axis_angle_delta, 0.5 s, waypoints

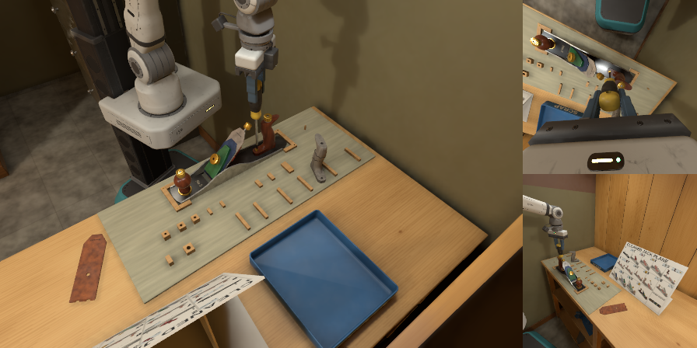R 499 -52 1033, 0 0 -100, -22 98 0, 31. Camera 893 -594 1510, -38 54 -75, 81 58 1

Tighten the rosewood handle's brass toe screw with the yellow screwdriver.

position: -0.5 -0.2 -0.1; rotation: -0.02 1.00 0.09 0.1; gripper: 2.1
